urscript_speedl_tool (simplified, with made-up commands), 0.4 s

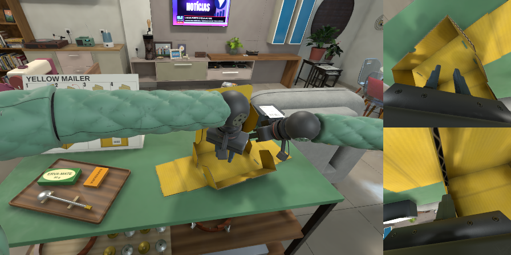R 248 419 559, -38 67 64, -89 -9 -44, 0. L 119 405 428, 9 97 24, -87 -4 49, 32. Camera 498, 2 57 82, 100 -3 0

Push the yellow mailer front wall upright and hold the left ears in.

right: speedl(in_tool([-0.001, 0.001, 0.001, 0.00, 0.00, 0.00]), a=5)
right: rq_move(255)
left: speedl(in_tool([0.073, 0.028, -0.061, 0.38, -0.13, 1.14]), a=5)
left: rq_move(220)
